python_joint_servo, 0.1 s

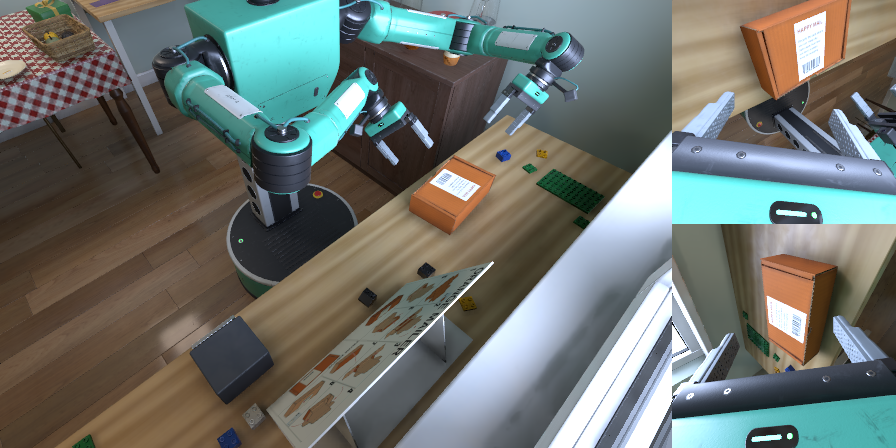R joints 93 3 -100 122 -139 89 12, 454 136 174, 68 27 -68, -63 -26 -73, 110. L joints 53 62 -38 92 110 -102 11, 548 387 189, -16 -56 -81, -25 -78 58, 110. Torso joints 533. Base. Camera 921 -489 804, -50 40 -77, 64 77 -2
right.servo_j([1.623, 0.047, -1.741, 2.131, -2.432, 1.554, 0.208])
right.gripper.move(0.110)
left.servo_j([0.919, 1.088, -0.665, 1.598, 1.913, -1.788, 0.197])
left.gripper.move(0.110)
torso.move(0.533)
base.move(0.000, 0.000, 0.000)

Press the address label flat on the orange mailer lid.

right.servo_j([1.642, 0.265, -1.778, 2.285, -2.485, 1.370, 0.061])
left.servo_j([0.892, 1.165, -0.633, 1.633, 1.965, -1.801, 0.181])
